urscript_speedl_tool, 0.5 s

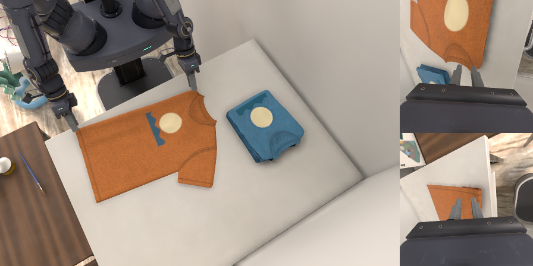R -415 988 412, 19 86 -47, -32 51 80, 22. L -7 988 576, 19 86 -47, -32 50 80, 22. Base. Camera 1880, 2 93 37, 100 -2 0

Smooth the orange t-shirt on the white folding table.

speedl(in_tool([-0.001, -0.005, 0.006, -0.01, 0.00, 0.00]), a=5) # right
rq_move(204) # right
speedl(in_tool([0.000, -0.005, 0.007, -0.01, 0.00, 0.00]), a=5) # left
rq_move(204) # left
set_base([0.164, 0.000, -0.003])
